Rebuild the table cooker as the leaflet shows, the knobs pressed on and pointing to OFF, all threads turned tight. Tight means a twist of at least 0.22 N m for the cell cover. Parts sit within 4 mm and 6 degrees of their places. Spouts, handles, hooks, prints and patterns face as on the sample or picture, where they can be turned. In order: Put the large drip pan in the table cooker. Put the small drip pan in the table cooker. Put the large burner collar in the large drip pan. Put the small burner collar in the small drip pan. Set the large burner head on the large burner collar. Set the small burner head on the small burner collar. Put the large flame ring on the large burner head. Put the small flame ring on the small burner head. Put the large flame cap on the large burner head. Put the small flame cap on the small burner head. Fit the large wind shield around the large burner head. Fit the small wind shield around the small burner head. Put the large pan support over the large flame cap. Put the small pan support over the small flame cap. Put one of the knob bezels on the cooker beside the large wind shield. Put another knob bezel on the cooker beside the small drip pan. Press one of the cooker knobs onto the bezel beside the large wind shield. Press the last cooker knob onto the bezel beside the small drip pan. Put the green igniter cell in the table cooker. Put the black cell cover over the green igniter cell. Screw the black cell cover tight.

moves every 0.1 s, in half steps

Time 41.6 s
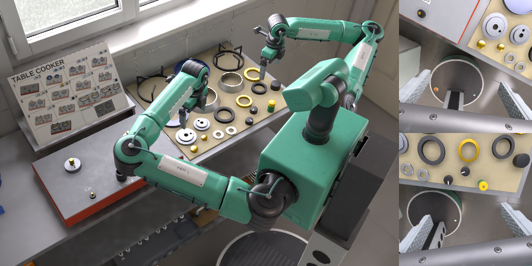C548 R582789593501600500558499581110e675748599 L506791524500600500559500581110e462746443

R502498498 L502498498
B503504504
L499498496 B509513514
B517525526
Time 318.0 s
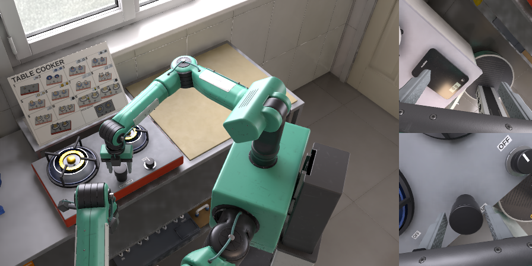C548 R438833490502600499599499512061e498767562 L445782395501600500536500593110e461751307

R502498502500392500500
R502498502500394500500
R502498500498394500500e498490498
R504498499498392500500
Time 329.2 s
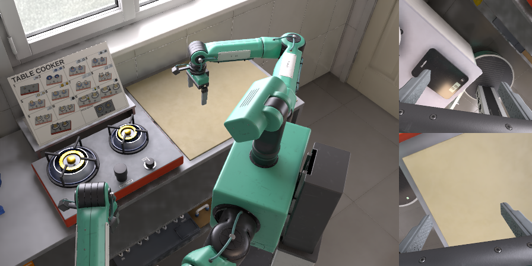C548 R509813578502600500453501588110e601759593 L446782395501600500536500593110e460751307

hold
hold
hold
hold
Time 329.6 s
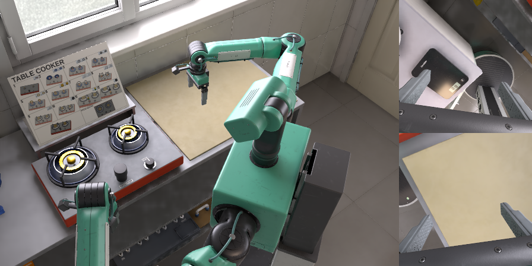C548 R509813578502600500453501588110e601759593 L446782395501600500536500593110e460751307

hold
hold
hold
hold
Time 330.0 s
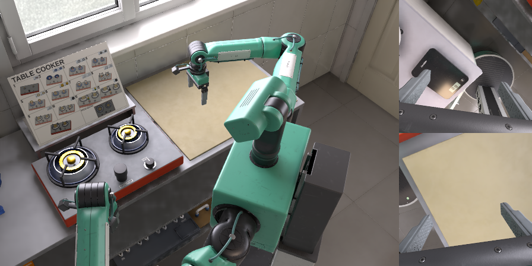C548 R509813578502600500453501588110e601759593 L446782395500600500536500593110e460751307

done
